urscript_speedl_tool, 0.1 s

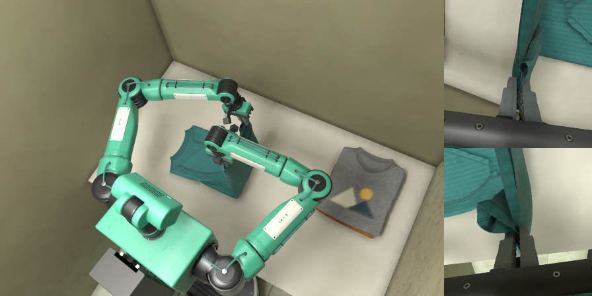R -183 1495 654, 2 100 -2, 90 -3 -44, 6. L -102 1494 834, 23 97 -11, -87 26 42, 5. Base. Camera 1792, -12 89 43, 99 13 0

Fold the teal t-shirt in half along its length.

speedl(in_tool([-0.001, -0.070, 0.054, -0.02, 0.00, 0.00]), a=5) # right
rq_move(238) # right
speedl(in_tool([0.002, 0.081, 0.031, 0.00, 0.00, 0.00]), a=5) # left
rq_move(255) # left
set_base([0.000, 0.000, 0.00])
